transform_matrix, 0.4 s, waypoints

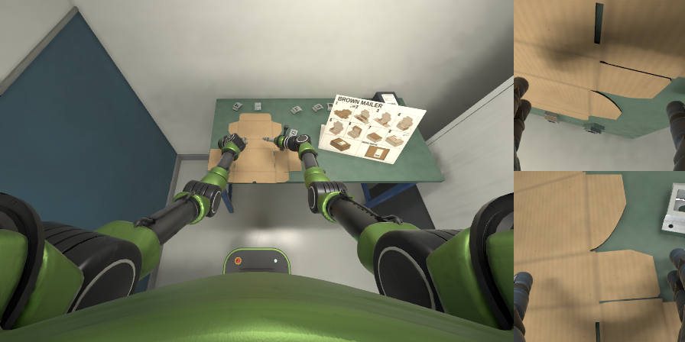R 754 -118 51, 64 13 -75, -1 -98 -18, 126, tips 0 -75 146, 12 74 147, -12 74 147. L 747 138 42, 64 -14 -76, 1 99 -17, 126, tips 0 75 145, 12 -74 147, -12 -74 147. Base. Head 0 62. Camera 101 0 912, 47 0 -88, 0 -100 0
right matrix: 0.765 -0.008 0.644 0.754 -0.121 -0.984 0.131 -0.118 0.633 -0.179 -0.753 0.051; gripper: 0.126; thumb: 0.000 -0.075 0.146; index: 0.012 0.074 0.147; middle: -0.012 0.074 0.147
left matrix: -0.768 0.009 0.640 0.747 -0.103 0.985 -0.137 0.138 -0.632 -0.171 -0.756 0.042; gripper: 0.126; thumb: 0.000 0.075 0.145; index: 0.012 -0.074 0.147; middle: -0.012 -0.074 0.147
base: 0.000 0.000 0.000
head: 0.001 1.082

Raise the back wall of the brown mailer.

right matrix: 0.766 -0.009 0.643 0.752 -0.121 -0.984 0.131 -0.118 0.632 -0.178 -0.754 0.026
left matrix: -0.769 0.016 0.639 0.745 -0.097 0.985 -0.142 0.138 -0.632 -0.171 -0.756 0.017
base: 0.000 0.001 -0.001
